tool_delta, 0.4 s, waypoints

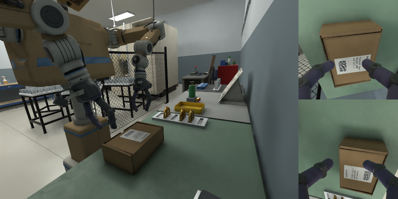R -151 176 387, 30 95 8, -83 21 52, 50, tips 0 -34 146, 0 33 147. L -55 210 623, -4 94 -34, 83 -16 -53, 46, tips 0 32 146, 0 -31 147. Base. Camera 377, -2 26 97, 100 8 0

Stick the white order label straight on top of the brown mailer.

R500499496500500500501t500500500i500500500 L545514458500501500504t500502500i500498500 B500500500
